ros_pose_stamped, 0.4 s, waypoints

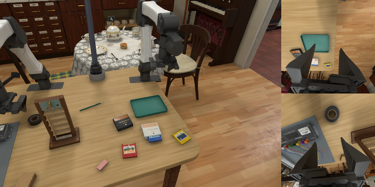R 399 -297 127, 3 -2 -100, -5 100 -2, 75. L 238 345 170, -1 -3 -100, 7 100 -3, 75. Camera 987 123 630, -77 12 -62, 15 99 1
right_pose: {position: {x: 0.3994, y: -0.2971, z: 0.1268}, orientation: {x: -0.028, y: 0.999, z: -0.011, w: 0.017}}
right_gripper: {position: 0.0750}
left_pose: {position: {x: 0.2378, y: 0.3446, z: 0.1702}, orientation: {x: -0.035, y: -0.999, z: 0.013, w: 0.005}}
left_gripper: {position: 0.0750}

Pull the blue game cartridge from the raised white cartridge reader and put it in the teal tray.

left_pose: {position: {x: 0.2472, y: 0.3400, z: 0.1674}, orientation: {x: -0.035, y: -0.999, z: 0.010, w: -0.009}}
